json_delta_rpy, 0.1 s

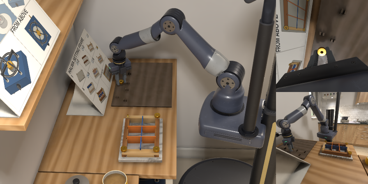R 630 -38 905, 1 -1 -100, -69 -72 0, 28. Base. Camera -83 1519 2138, 29 -74 -61, -94 -34 -4

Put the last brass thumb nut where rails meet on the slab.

{"arm": {"position": {"x": -3.0, "y": 5.0, "z": 16.1}, "rotation": {"roll": 0.0, "pitch": -0.1, "yaw": 2.2}, "grip": 0.00}}
